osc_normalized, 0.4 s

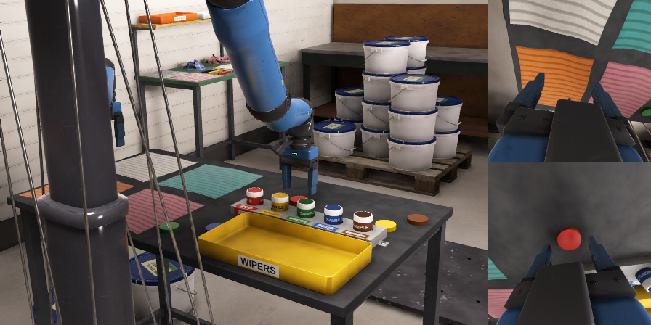R 599 -42 897, 0 0 -100, 1 -100 0, 73. L 420 550 997, 0 0 -100, 0 -100 0, 94. Base. Camera -801 -908 1485, 76 58 -30, 60 -80 -3

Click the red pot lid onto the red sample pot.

[0.005, 0.005, -0.149, 0.000, 0.000, 0.000, -0.55, 0.000, 0.000, 0.000, 0.000, 0.000, 0.000, -1.00, 0.000, 0.000, 0.000]
